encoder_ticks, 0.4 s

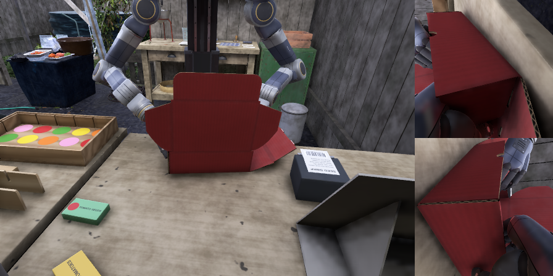R joints 82 36 -106 100 72 -39 -99, 474 -110 50, 69 11 -72, -6 99 10, 15, tips 16 33 123, 23 65 126, 4 63 125, -12 61 122, -27 60 109. L joints 95 36 -128 106 39 -24 -78, 445 114 26, 78 6 -62, -5 100 3, 0, tips 14 -43 123, 21 -56 126, 4 -53 125, -11 -51 120, -28 -49 109. Torso joints 587. Base. Camera 1078 -40 445, -87 6 -49, 5 100 2
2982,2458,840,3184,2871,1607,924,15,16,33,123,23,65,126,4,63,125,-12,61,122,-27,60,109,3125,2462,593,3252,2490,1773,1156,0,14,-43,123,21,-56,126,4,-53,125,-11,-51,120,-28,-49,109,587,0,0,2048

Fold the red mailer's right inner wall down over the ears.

3023,2431,846,3137,3039,1600,781,0,20,62,110,20,41,116,4,50,119,-13,56,120,-27,58,108,3123,2461,589,3240,2492,1781,1153,0,21,-77,104,20,-40,120,5,-42,119,-12,-49,119,-28,-48,109,587,0,0,2048
